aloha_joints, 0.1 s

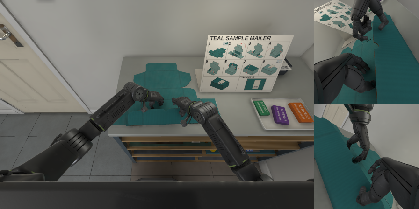R joints 3 22 -24 109 22 -54 -1, 478 -101 45, 18 11 -98, 85 49 21, 24, tips 14 15 90, 13 66 91, 5 37 62, -9 33 55, -18 33 50. L joints 31 15 -46 80 47 -58 -25, 517 5 15, 1 -1 -100, -48 88 -1, 30, tips 15 -21 104, 18 -63 105, 3 -63 105, -10 -63 102, -23 -65 92. Torso joints 849. Base. Head 0 57. Camera 121 0 646, 54 0 -84, 0 -100 0
[0.546, 0.268, -0.806, 1.393, 0.821, -1.010, -0.444, 0.37, 0.015, -0.021, 0.104, 0.018, -0.063, 0.105, 0.003, -0.063, 0.105, -0.010, -0.063, 0.102, -0.023, -0.065, 0.092, 0.057, 0.377, -0.422, 1.911, 0.389, -0.936, -0.013, 0.30, 0.014, 0.015, 0.090, 0.013, 0.066, 0.091, 0.005, 0.037, 0.062, -0.009, 0.033, 0.055, -0.018, 0.033, 0.050, 0.849, 0.000, 0.000, 0.000, -0.001, 1.000]

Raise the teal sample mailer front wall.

[0.538, 0.269, -0.808, 1.388, 0.819, -1.000, -0.449, 0.47, 0.012, -0.014, 0.104, 0.018, -0.066, 0.105, 0.003, -0.063, 0.105, -0.010, -0.063, 0.102, -0.023, -0.065, 0.092, 0.057, 0.376, -0.423, 1.896, 0.391, -0.922, -0.019, 0.31, 0.013, 0.014, 0.090, 0.013, 0.066, 0.091, 0.006, 0.036, 0.063, -0.009, 0.033, 0.055, -0.018, 0.033, 0.050, 0.849, 0.000, 0.000, 0.000, 0.000, 1.000]
